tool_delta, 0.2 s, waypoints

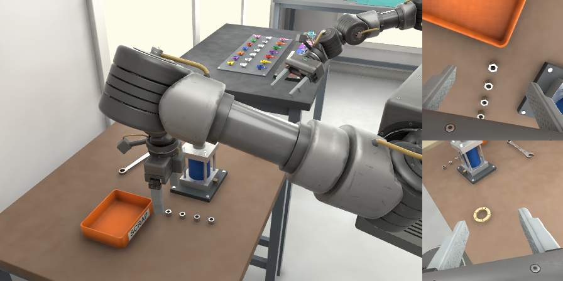R 217 503 1106, -69 50 -52, -60 0 80, 66. L -103 593 724, 1 100 0, 26 0 97, 92. Base. Camera 658, 0 53 85, 100 0 0

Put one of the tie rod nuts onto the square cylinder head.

R500499500500500500500 L500500511500500500500 B500500500
